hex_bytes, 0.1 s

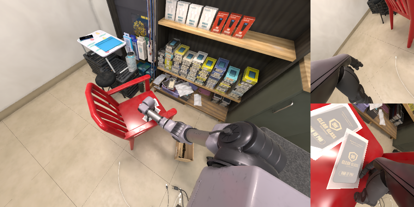R -41 868 353, -35 79 -51, 80 54 28, 24, tips 15 19 124, 23 72 125, 5 44 74, -11 40 66, -27 38 60. L -322 680 -243, -1 97 -23, 78 -13 -61, 96, tips 15 12 123, 26 -105 124, 5 -106 125, -16 -106 122, -40 -102 103. Base. Head -54 59. Camera 1208, 0 85 52, 100 0 0

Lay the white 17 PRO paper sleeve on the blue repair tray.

8048347CF80D8017EDB56800800800800800800800800800800800800800800800800800800800800800000800800800800800800800800800800800800800800800800800800800800
